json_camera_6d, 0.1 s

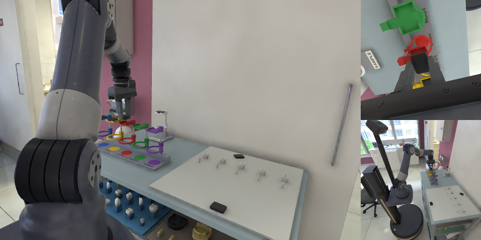R -230 -21 889, 0 96 29, -55 24 -80, 29. Base. Camera 383, 4 -97 -24
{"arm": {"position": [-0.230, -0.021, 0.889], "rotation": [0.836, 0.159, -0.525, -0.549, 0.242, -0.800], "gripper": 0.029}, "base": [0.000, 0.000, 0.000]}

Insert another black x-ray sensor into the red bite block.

{"arm": {"position": [-0.230, -0.017, 0.891], "rotation": [0.836, 0.167, -0.524, -0.549, 0.243, -0.799], "gripper": 0.000}, "base": [0.000, 0.000, 0.000]}
